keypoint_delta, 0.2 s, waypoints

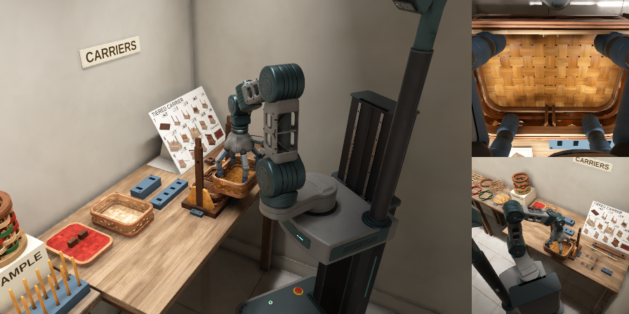R 24 697 1151, 0 100 0, -95 0 -31, 123, tips 0 -71 158, 71 0 158, 0 70 158, -70 0 158. Base. Camera 1646, 1 49 87, 100 -2 0

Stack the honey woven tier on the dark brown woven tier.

R496499501536500512465500488t500471492i535500489m500536488r458500486 B501500500
